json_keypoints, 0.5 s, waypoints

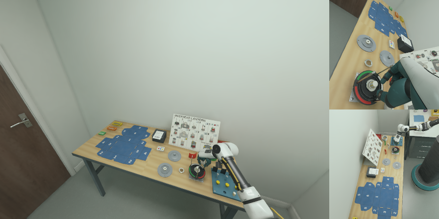R 500 -365 942, 4 -2 -100, 75 67 2, 6, tips 15 31 124, 16 61 126, 6 44 74, -10 40 66, -21 39 59. Base. Head -12 27. Camera 82 -23 1592, 87 -18 -46, -21 -98 0
{"arm": {"points": [495.1, -362.3, 1062.2, 490.4, -373.8, 942.1, 509.9, -356.4, 942.5], "thumb": [14.6, 31.3, 123.8], "index": [16.1, 61.4, 126.4], "middle": [6.3, 43.5, 74.1], "ring": [-9.9, 40.4, 65.9], "little": [-21.5, 39.1, 59.2]}, "base": [0.0, 0.0, 0.000], "head": [-0.209, 0.471]}

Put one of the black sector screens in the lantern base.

{"arm": {"points": [428.7, -439.5, 1048.3, 411.6, -435.2, 928.5, 442.4, -425.5, 928.8], "thumb": [14.4, 28.0, 123.9], "index": [15.5, 66.9, 125.5], "middle": [6.3, 43.5, 74.2], "ring": [-9.9, 40.4, 66.0], "little": [-21.4, 39.1, 60.0]}, "base": [-0.1, 0.0, 0.000]}
